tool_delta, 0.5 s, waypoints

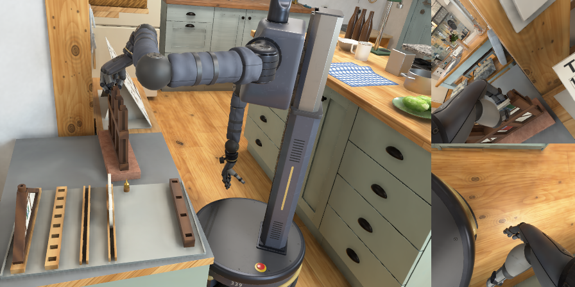R 235 1125 1623, 60 74 -31, -61 67 44, 96, tips 15 -12 123, 21 106 124, 4 106 125, -13 107 122, -28 104 102. L -295 497 1206, 1 100 -2, 94 0 35, 4, tips 15 -36 124, 24 -55 125, 6 -54 125, -10 -43 56, -22 -41 51. Base. Camera 1413, 6 48 88, 99 -12 0

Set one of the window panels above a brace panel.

R500500500 L500500499500500500513t500507500i500492500m500492500r500501501l501501501 B500500500
